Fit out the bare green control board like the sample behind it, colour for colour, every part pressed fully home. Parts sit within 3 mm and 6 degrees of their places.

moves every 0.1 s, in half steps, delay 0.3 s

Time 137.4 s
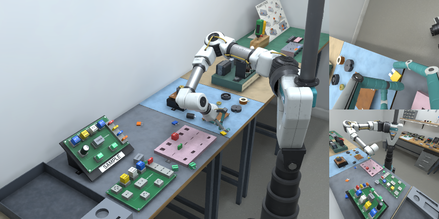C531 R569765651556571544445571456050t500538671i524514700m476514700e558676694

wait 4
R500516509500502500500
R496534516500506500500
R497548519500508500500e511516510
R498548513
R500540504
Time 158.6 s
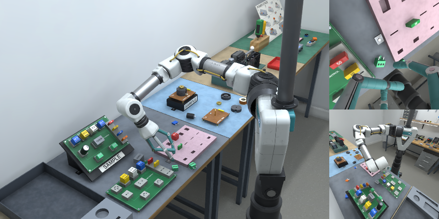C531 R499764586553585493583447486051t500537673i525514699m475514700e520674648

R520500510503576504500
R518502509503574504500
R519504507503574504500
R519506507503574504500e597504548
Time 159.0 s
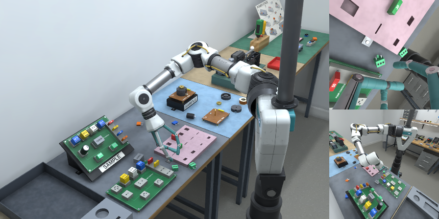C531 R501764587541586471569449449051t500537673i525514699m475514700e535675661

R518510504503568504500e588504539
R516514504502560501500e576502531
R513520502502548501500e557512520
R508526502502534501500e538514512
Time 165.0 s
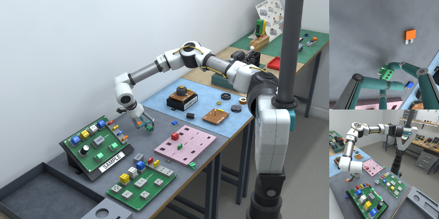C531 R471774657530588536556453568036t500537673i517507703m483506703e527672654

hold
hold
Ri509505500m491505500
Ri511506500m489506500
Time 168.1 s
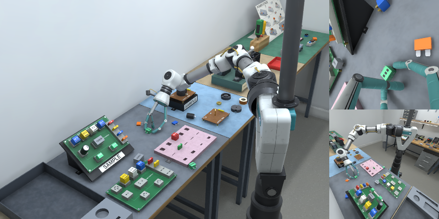C531 R472776659456569442542573554050t500537673i525514700m475514700e583687678

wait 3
R502496496
hold
hold
Ri491495501m510495501
hold
Ri490494500m511494500
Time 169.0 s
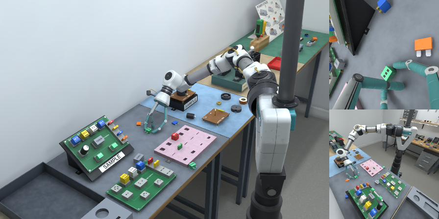C531 R471775659455568442542573554050t500537673i525514700m475514700e583687678

Ri488494499m512493498
Ri487495499m514493498
Rm513496498
Ri487498498m512499498
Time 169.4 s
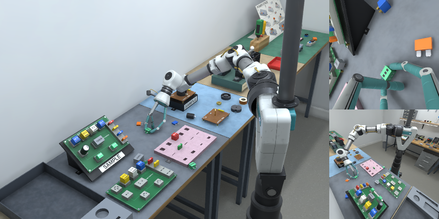C531 R471775659455568442542573554038t500537673i518509701m483508702e583687678

Ri486497497m512500497
hold
hold
R503472495503498499500
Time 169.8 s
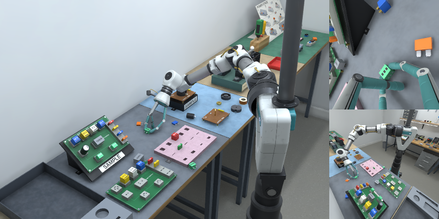C531 R471775659455568442542573554036t500537673i518508703m484505703e583687678

R501446489504494497500
R499416470510486494500
R497408447520476487500
R497416420531464482500
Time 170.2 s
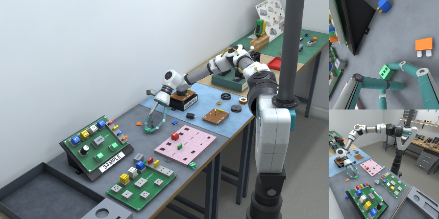C531 R472772659456569442542572555036t500537673i518507703m484505703e584686678

R498434401537458480500
R499454386540456482500e422472490
R501468377542456483500
R501476373542456487500
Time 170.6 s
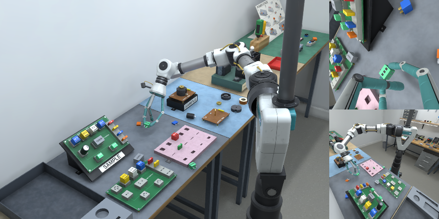C531 R472760649470579446537562570036t500537673i518507703m484505703e582683678

R502482369543458490500
R503488368541458494500
R505490364542458496500e390466456
R505494364541458498500e384460445
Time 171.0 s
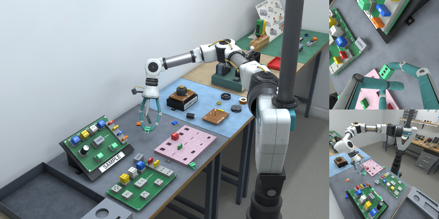C531 R473755629491592463520538590036t500537673i518507703m484505703e568677676

R507496365540460500500e380456431
R508494363540460504500
R510498364539460506500
R510500364539458511500
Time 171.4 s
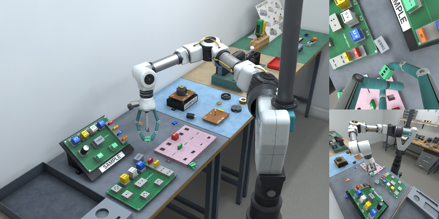C531 R473755604500599490493510599036t500537673i518507703m484505703e543669666

R510500367538458512500
R513500366538458514500e396462363
R515502367539458517500e401464348
R514504368537458520500e414464337
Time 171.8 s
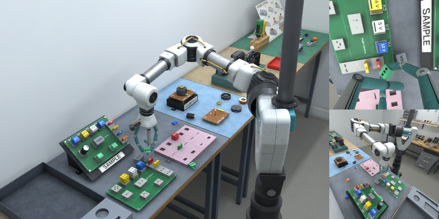C531 R474755582494599514468485594036t500537673i518507703m484505703e521662647

R515506371535456524500e428474330
R517510377534456526500
R517516381532456529500
R517526394529458528500
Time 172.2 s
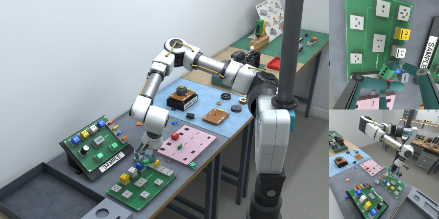C531 R475755560477591533449460576036t500537673i518507703m484505703e504656617

R513532411524462528500
R511540438517472520500
R507544463511482514500
R504532484
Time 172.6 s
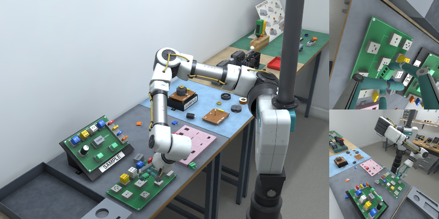C531 R476758543455580540441440554036t500537673i518507703m484505703e498655594

hold
hold
hold
hold
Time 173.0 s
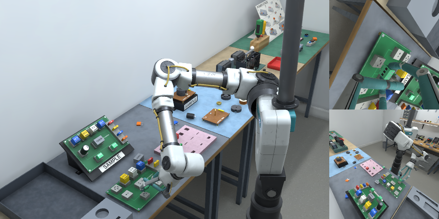C531 R476764537445573540441432544036t500537673i518507703m484505703e496660578

hold
hold
R502500501
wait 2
R501498498502500501500
hold
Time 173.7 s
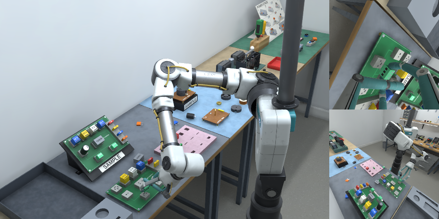C531 R476764537445574540441432544036t500537673i518507703m484505703e496660578

hold
R499504497499496497500
R499512497500492496500
R499518497
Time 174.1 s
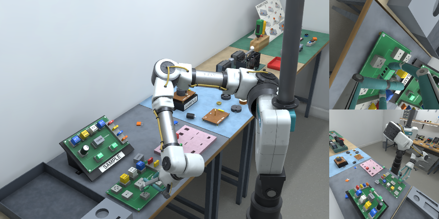C531 R476765537445573540441432544036t500537673i518507703m484505703e496660578

R501520498
R501516498
R501514498
hold
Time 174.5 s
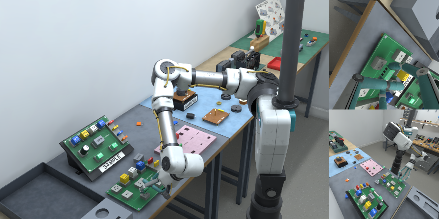C531 R475767537445574538439433542036t500537673i518507703m484505703e496661579

hold
hold
Rt500488510
Rt500483513
